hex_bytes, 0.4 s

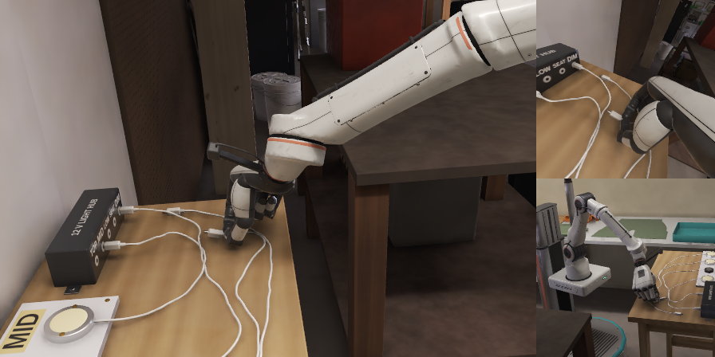R -106 504 834, -37 93 -5, -13 0 99, 0, tips 24 53 155, 27 71 157, 9 64 88, -15 61 79, -31 59 72. Camera 503, -3 42 91, 100 6 0

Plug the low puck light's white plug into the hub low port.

7FE800807800800800FFC80080080080080E806800800800800800800800800800
